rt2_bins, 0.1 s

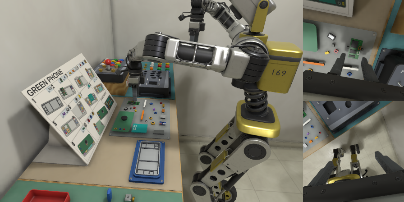R 299 -165 272, 0 0 -100, 0 -100 0, 110. L 519 87 43, 0 0 -100, 24 -97 0, 43. Base. Camera 118 894 496, 32 -82 -47, -93 -37 2

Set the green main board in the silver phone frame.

0 128 128 128 128 128 128 0 129 128 127 128 128 128 156 128 128 128
